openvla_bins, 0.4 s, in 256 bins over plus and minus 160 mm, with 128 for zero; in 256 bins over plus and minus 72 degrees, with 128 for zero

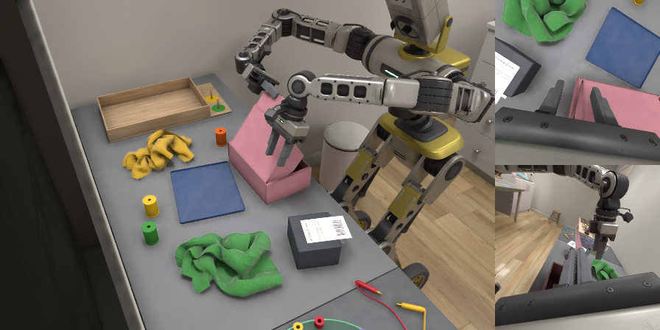R 85 -208 1257, 45 61 -65, -69 -23 -69, 3. L 75 -23 1132, -28 83 48, -50 -55 67, 45. Base. Camera 897, -2 -77 -64

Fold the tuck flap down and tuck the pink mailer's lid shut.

128 128 128 128 128 128 7 92 109 184 134 135 120 255 128 128 128
